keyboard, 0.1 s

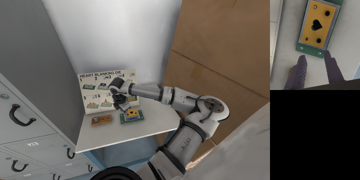R -73 474 368, 5 99 11, 67 5 -74, 32. Base. Camera 577, 0 63 78, 100 0 0

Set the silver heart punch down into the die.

> a24 r1 s4 i1 q2 l1 z14
